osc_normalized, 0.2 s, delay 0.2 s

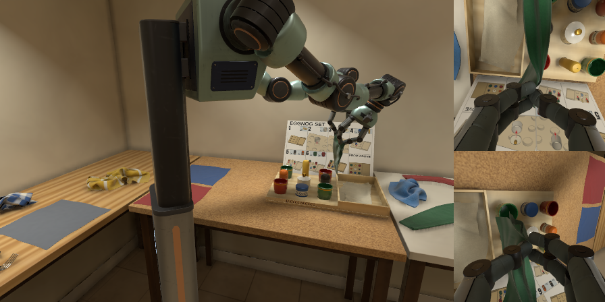R 544 28 259, -42 34 -84, -68 49 54, 0, tips 0 -5 144, 12 7 146, -12 5 145. L 650 177 259, -5 2 -100, -81 58 5, 0, tips 0 9 146, 12 -1 147, -12 -2 146. Base. Camera -169 -751 510, 30 91 -28, 95 -32 -2

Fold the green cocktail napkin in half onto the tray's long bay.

[-0.001, -0.003, 0.001, 0.000, 0.000, 0.000, 1.00, 0.000, 0.000, 0.000, 0.000, 0.000, 0.000, 0.000, 0.000, 0.000, -0.001, -0.003, 0.001, 0.000, 0.000, 0.000, 1.00, 0.000, 0.000, 0.000, 0.000, 0.000, 0.000, 0.000, 0.000, 0.000, 0.006, 0.008, -0.011]
